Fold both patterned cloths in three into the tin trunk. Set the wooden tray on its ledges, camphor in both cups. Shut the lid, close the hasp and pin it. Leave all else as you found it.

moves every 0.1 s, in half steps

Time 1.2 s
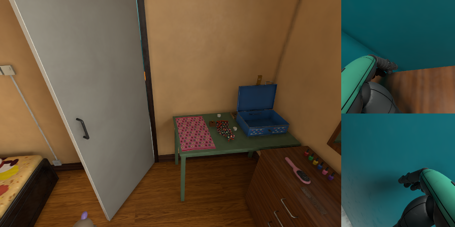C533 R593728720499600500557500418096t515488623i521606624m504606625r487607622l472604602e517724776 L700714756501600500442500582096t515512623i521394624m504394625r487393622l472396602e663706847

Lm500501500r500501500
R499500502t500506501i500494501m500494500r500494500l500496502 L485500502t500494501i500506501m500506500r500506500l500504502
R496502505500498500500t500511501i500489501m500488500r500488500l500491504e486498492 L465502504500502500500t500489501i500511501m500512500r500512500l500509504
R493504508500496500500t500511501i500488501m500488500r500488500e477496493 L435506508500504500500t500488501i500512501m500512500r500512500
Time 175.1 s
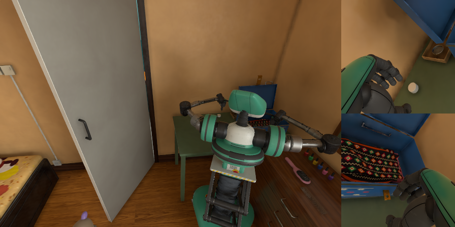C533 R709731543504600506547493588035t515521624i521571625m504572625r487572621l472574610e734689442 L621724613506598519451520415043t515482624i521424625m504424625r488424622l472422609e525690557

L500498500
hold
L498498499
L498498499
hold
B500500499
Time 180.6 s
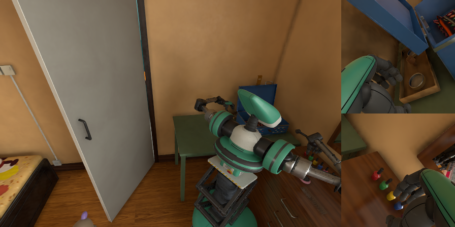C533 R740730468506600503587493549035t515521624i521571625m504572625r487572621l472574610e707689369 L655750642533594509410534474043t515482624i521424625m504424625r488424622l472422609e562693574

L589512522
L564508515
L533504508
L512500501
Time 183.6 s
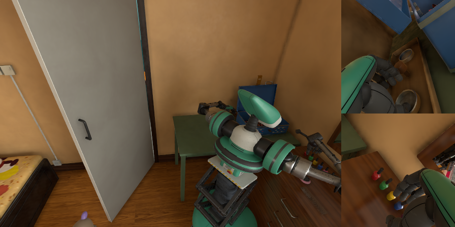C533 R740731468506600503587493549035t515521624i521571625m504572625r487572621l472574610e707689369 L656764643533594510410534474041t515480625i521424625m504424625r488424622l472422609e566703574

L473498498t500504500
L488486499
L500468500
L512448501498500506500t500500499
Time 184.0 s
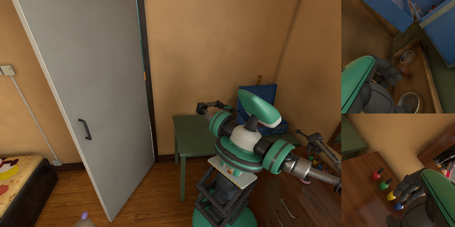C533 R740731468506600503587493549035t515521624i521571625m504572625r487572621l472574610e707689369 L653761643533594510410534474044t515484625i521424625m504424625r488424622l472422609e563702574

L522440504497500512500t500499500
L540444507494500521500t500498500
L550456513492500529500
L554468514491500531500e593476517
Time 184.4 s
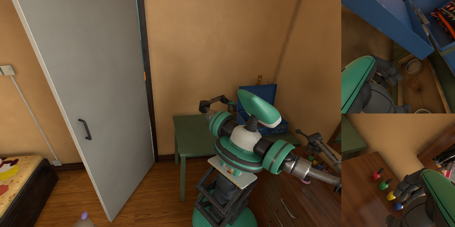C533 R740730468506600503587493549035t515521624i521571625m504572625r487572621l472574610e707689369 L659751644520598505406520473042t515482624i521424625m504424625r488424622l472422609e571698576

L549480512492498527500
L529486506497498516500
L510496501
hold
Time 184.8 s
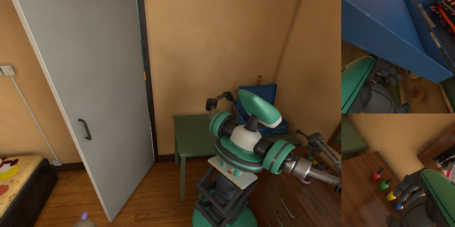C533 R740731468506600503587493549035t515521624i521571625m504572625r487572621l472574610e707689369 L665748646507600502404507472042t515482624i521424625m504424625r488424622l472422609e584695578

L500498500500500500500
hold
hold
L507518492500506500500
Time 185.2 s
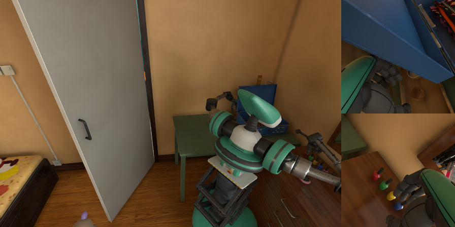C533 R740731468506600503587493549035t515521624i521571625m504572625r487572621l472574610e707689369 L665748646507600502404507472042t515482624i521424625m504424625r488424622l472422609e584695578

L510536486500510500500
L510550486500512500500
L507552492502508501500
L504546493
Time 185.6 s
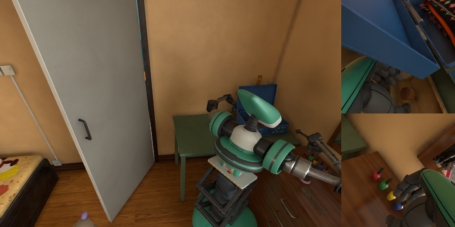C533 R740731468506600503587493549035t515521624i521571625m504572625r487572621l472574610e707689369 L667757643507600502403507479042t515482624i521424625m504424625r488424622l472422609e586699577

L501532498
L498516499
L498506499
hold
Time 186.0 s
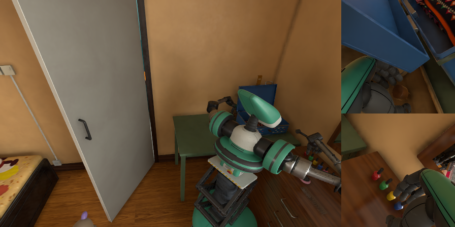C533 R740731468506600503587493549035t515521624i521571625m504572625r487572621l472574610e707689369 L667762643507600502403507479042t515482624i521424625m504424625r488424622l472422609e587701577

hold
Lt500495500i500505500m500505500r500505500l500506500
hold
Lt500495500i500505500m500505500r500505500l500506500
Lt500496500i500505500m500505500r500505500l500505500
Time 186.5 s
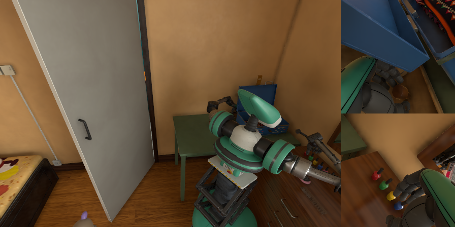C533 R740731468506600503587493549035t515521624i521571625m504572625r487572621l472574610e707689369 L667762643507600502403507479033t515477624i521429625m504429625r488429622l472428609e587701577

Lt500496500i500505500m500505500r500505500l500505500
Lt500496500i500506500m500505500r500505500l500505500
Lt500495500i500506500m500505500r500505500l500505500
Lt500495500i500506500m499500500r500505500l500505500
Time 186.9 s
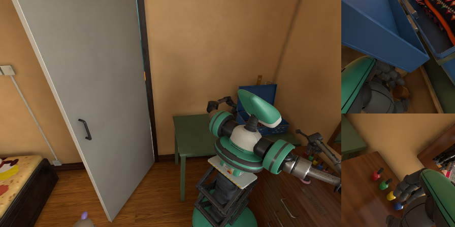C533 R740731468506600503587493549035t515521624i521571625m504572625r487572621l472574610e707689369 L667762643507600502403507479022t515472625i521436626m504435626r488436622l472435609e587701577

Lt500499500i500501500m500501500r500505500l500505500
Lt501492498i499504499m500503499r500504500
Lt501486495i499508497m500505498r500503500
Lt501487496
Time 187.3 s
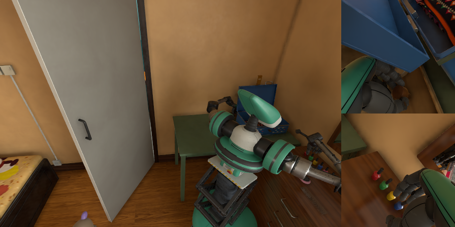C533 R740731468506600503587493549035t515521624i521571625m504572625r487572621l472574610e707689369 L667762643507600502403507479018t515470624i521437626m504436625r488441622l472440609e587701577

Lt501487496i500508497
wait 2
L500492500
L500484500
L496470499
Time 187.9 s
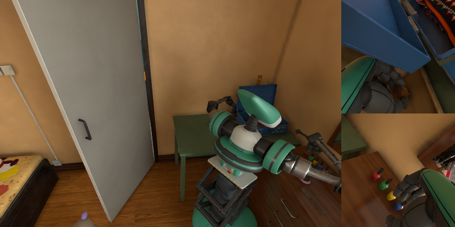C533 R740731468506600503587493549035t515521624i521571625m504572625r487572621l472574610e707689369 L667761643507600502403507479018t515470624i522438625m504436625r488442622l472440609e587700577

L486458498
L468452497t501486496i499508498
L450456494t501484495i499509497m501506498
L429466492t501483495i499510497
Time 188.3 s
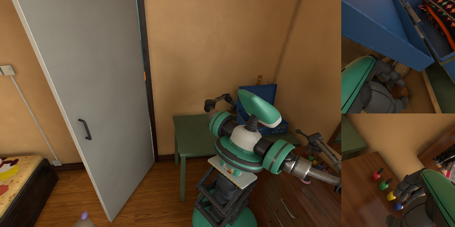C533 R740731468506600503587493549035t515521624i521571625m504572625r487572621l472574610e707689369 L663753643507600502403507479017t515469624i521438625m504435625r488442622l472440609e579697577

L415478490t502482494m501507498e420482489
L408486488e419484485
L406486487498502499500e423488480
L404488487
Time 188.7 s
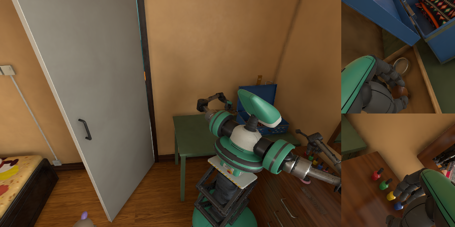C533 R740730468506600503587493549035t515521624i521571625m504572625r487572621l472574610e707689369 L643748640507600502402507479017t516468624i521438625m504435626r488442622l472440609e561694574

L407484483498500499500
L420474473498496499500
L436462463500494500500
L455450447499490502500
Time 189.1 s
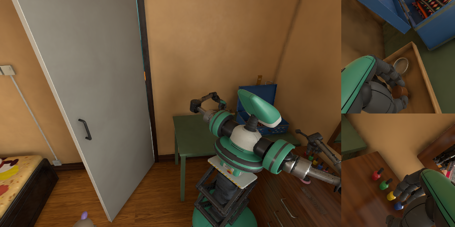C533 R740731468506600503587493549035t515521624i521571625m504572625r487572621l472574610e707689369 L626744635507600503403508477017t516468624i521438625m504435626r488442622l472440609e546691567

L471442435498486501500
L489444424498482499500
L501450419500478500500t501483494i499511496m500508496
L511456418500476500500e461494462
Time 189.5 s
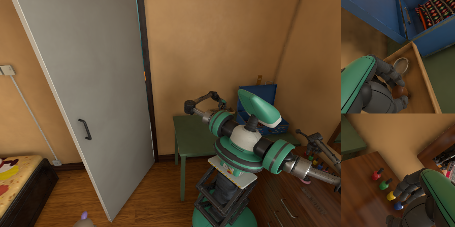C533 R740731468506600503587493549035t515521624i521571625m504572625r487572621l472574610e707689369 L623733620506600504407507465017t516468624i521438625m504435626r488442622l472440609e533688557

L519462422498472499500e473498471
L530472432498468499500e487498486
L540480441498464499500
L545488444498462501500
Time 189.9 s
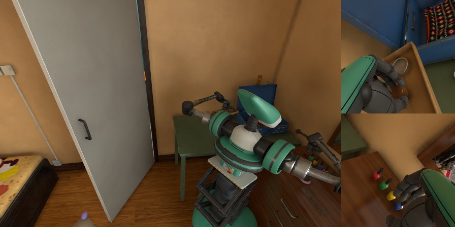C533 R740730468506600503587493549035t515521624i521571625m504572625r487572621l472574610e707689369 L628727605506600505417507445016t516469624i521439625m504435625r488442622l472440609e530687553

L547486447498462501500
L547486447500462500500
L547486447500462500500
L547486447500460500500
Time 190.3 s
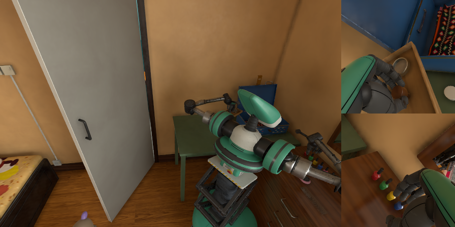C533 R740731468506600503587493549035t515521624i521571625m504572625r487572621l472574610e707689369 L638724594504600506435507424016t516469624i521439625m504435625r488442622l472440609e536688559

L548486449500460500500
L551488454500462500500
L557492460500462500500
L567496476499462502500
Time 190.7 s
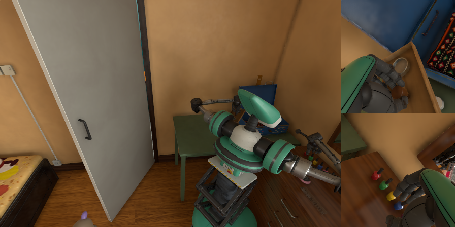C533 R740730468506600503587493549035t515521624i521571625m504572625r487572621l472574610e707689369 L648722585503600507459507409016t516469624i521439625m504435625r488442622l472440609e553690571

L578498491499462502500e633512545
L585500500499460502500
L588500505500460500500t500483494
L588502505500462500500
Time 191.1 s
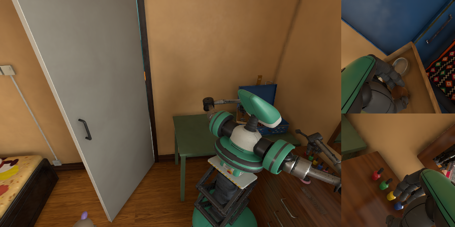C533 R740731468506600503587493549035t515521624i521571625m504572625r487572621l472574610e707689369 L665722584500600506486506401016t515469624i521439625m504435625r488442622l472440609e581693578

L586502504502462501500e621492493
L586502504502462501500e615474484
L586502506502464501500e607462475
L581504507500472500500e596462470
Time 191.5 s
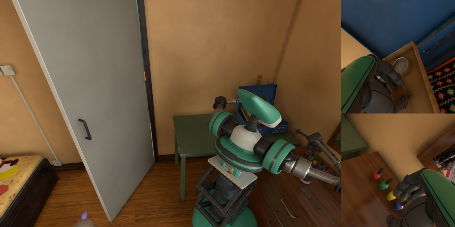C533 R740730468506600503587493549035t515521624i521571625m504572625r487572621l472574610e707689369 L683723586498600506513507401016t515469624i521439625m504435625r488442622l472440609e605689575

L574502509501480498500e580462467
L569502512501490498500e566468467
L564502515e557484469
L562506516501500498500e555496468
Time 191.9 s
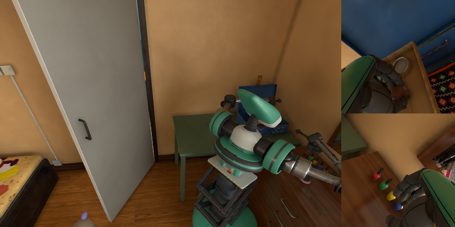C533 R740731468506600503587493549035t515521624i521571625m504572625r487572621l472574610e707689369 L698724588497600506523507403016t515469624i521439625m503435625r488442622l472440609e621683567

L562506516e556500464
L561506514
L557506512
L543504510
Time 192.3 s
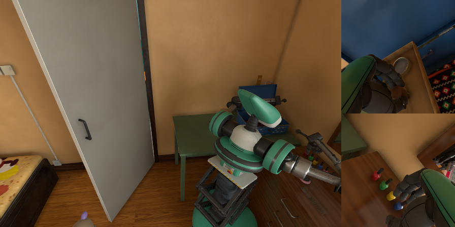C533 R740731468506600503587493549035t515521624i521571625m504572625r487572621l472574610e707689369 L710725590497600506524507403016t515469624i521439625m503435625r488442622l472440609e633683559

L529502508
L515502506
hold
hold
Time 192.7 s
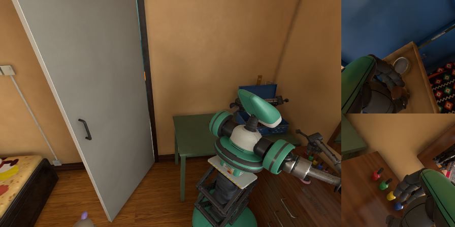C533 R740731468506600503587493549035t515521624i521571625m504572625r487572621l472574610e707689369 L715726592498600506523507403016t515469624i521439625m503435625r488442622l472440609e637684555

hold
L502506507490496497500
L504512514482492497500
L506522514482492497500
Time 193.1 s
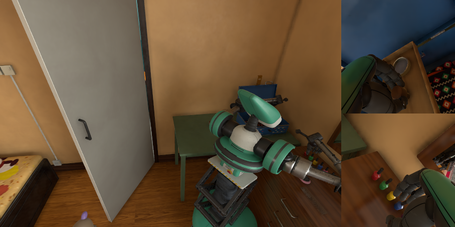C533 R740731468506600503587493549035t515521624i521571625m504572625r487572621l472574610e707689369 L716727593499600500526500403016t515469623i521439625m503435625r488442622l472440609e639684553

L505526510487494496500
L504524509
L502518509
L499518504507498496500
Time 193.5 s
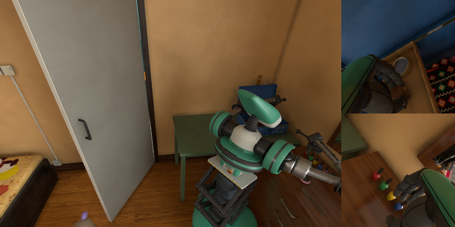C533 R740731468506600503587493549035t515521624i521571625m504572625r487572621l472574610e707689369 L717732595501600494528494404016t515469623i521439625m503435625r488442622l472440609e641687551

L497520497514498489500
L493522494515500484500
L491522495513500483500
L488518497508498486500
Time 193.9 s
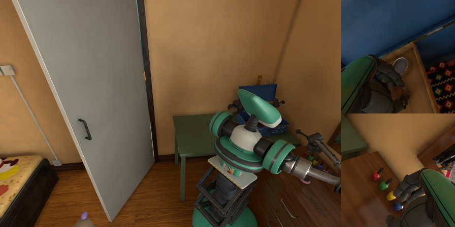C533 R740731468506600503587493549035t515521624i521571625m504572625r487572621l472574610e707689369 L716737594510599504529501404016t514469624i521439625m503436625r488442622l472440609e633690559

L488512497505498491500e473500521
L486504498502500494500
L484500497
L486502498499500504500
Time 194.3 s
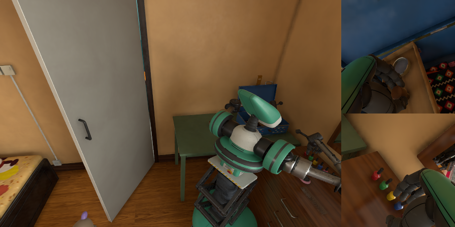C533 R740731468506600503587493549035t515521624i521571625m504572625r487572621l472574610e707689369 L714739594515599506529501404016t514469624i521439625m503435625r488442622l472440609e628690563

L494504498500500508500
L502508499498500514500
L508514500497500518500
L510514501497500518500
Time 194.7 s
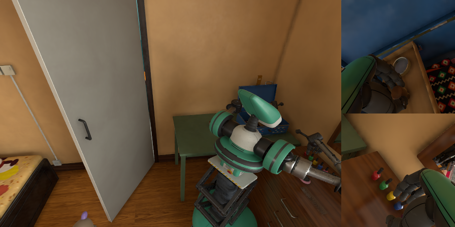C533 R740731468506600503587493549035t515521624i521571625m504572625r487572621l472574610e707689369 L714740594507600505529503404016t515469624i521439625m504435625r488442622l472440609e633690560

L508510500499500516500
hold
Lt502483495
L500502500
hold
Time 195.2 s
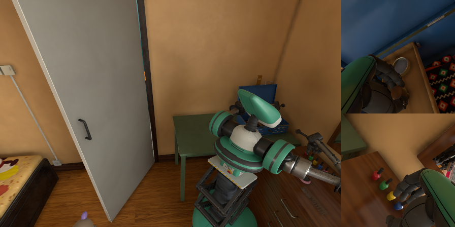C533 R740731468506600503587493549035t515521624i521571625m504572625r487572621l472574610e707689369 L715741594500600505529504404016t515469624i521439625m504435625r488442622l472440609e638691555

L500502500499500502500t502487496i499507498m501506498
Lt501496499i500502499m500502499
Lt500501500i500499500m500499500r500499500l500499500
Lt500501500i500499500m500499500r500498500l500498500
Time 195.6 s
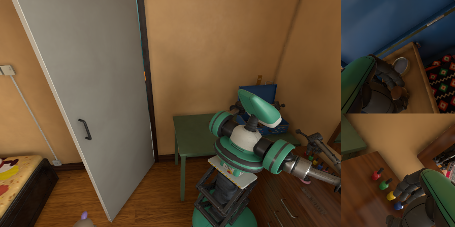C533 R740731468506600503587493549035t515521624i521571625m504572625r487572621l472574610e707689369 L715742594499600504529504404019t515470624i521438625m503434625r488442622l472440609e638691554

Lt500502500i500498500m500498500r500497500l500497500
Lt500502500i500498500m500498500r500497500l500497500
Lt500506500i500493500m500495500r500493500l500493500
Lt500511500i500488500m500489500r500486500l500487501
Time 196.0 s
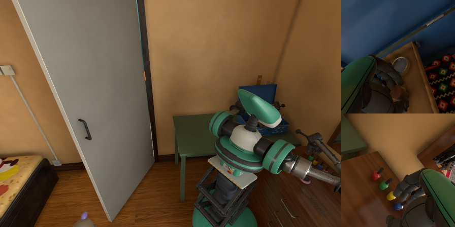C533 R740731468506600503587493549035t515521624i521571625m504572625r487572621l472574610e707689369 L715742594499600504529504404029t515475624i521432625m503430625r488435622l472433609e638691554

Lt500514500i500485500m500486500r500482500l499483501
Lm500491500r500488500l500486500
Lr500493500
Lr500497500
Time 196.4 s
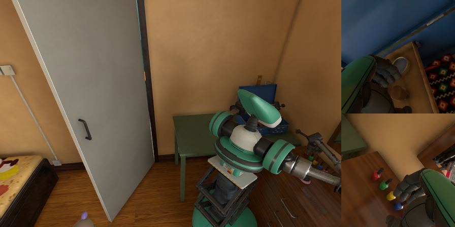C533 R740731468506600503587493549035t515521624i521571625m504572625r487572621l472574610e707689369 L715742594499600504529504404053t515487624i521420625m503418625r487419622l472416610e638691554

hold
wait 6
L500490500
L500480500
L500458500
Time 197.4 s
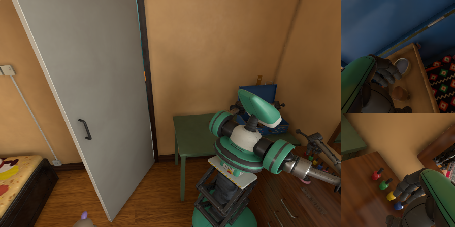C533 R740731468506600503587493549035t515521624i521571625m504572625r487572621l472574610e707689369 L715740594499600504529504404053t515487624i521420625m503418625r487418622l472416609e638690554

L496442499
L479436500500502500500
L460442503
L427460508498504499500e421476564
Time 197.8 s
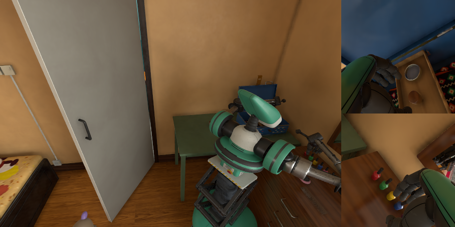C533 R740731468506600503587493549035t515521624i521571625m504572625r487572621l472574610e707689369 L711728594499600505528505404053t515487624i521420625m503418625r487418622l472416609e633685559

L402476509498508499500e395482574
L386486511499508502500
L386488511499508502500
L389498518498508501500
